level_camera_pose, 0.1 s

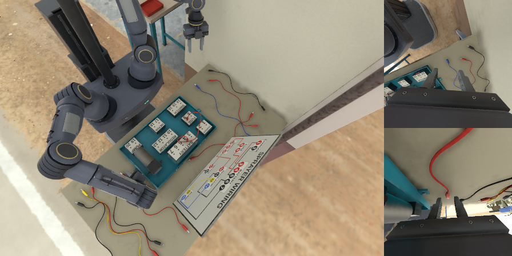R -266 919 119, -60 69 42, -58 0 -82, 30. L 58 728 730, 6 98 -20, 96 0 29, 50. Base. Camera 946, 5 93 38, 100 -5 0
R434730280440569542442500418030 L515682433506598480596500529050 B500500500

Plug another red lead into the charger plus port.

R433732280440568543442500418026 L515682432
